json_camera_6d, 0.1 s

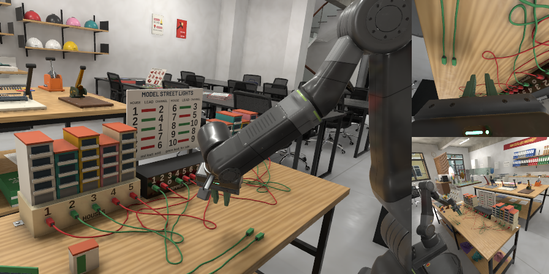R 43 173 780, 9 72 69, -94 -16 29, 20. Base. Camera 466, 8 -96 -26
{"arm": {"position": [0.043, 0.173, 0.780], "rotation": [-0.319, 0.676, -0.664, -0.944, -0.161, 0.289], "gripper": 0.020}, "base": [0.000, 0.000, 0.000]}

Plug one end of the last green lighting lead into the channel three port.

{"arm": {"position": [0.096, 0.190, 0.777], "rotation": [-0.478, 0.644, -0.598, -0.857, -0.194, 0.476], "gripper": 0.020}, "base": [0.000, 0.000, 0.000]}
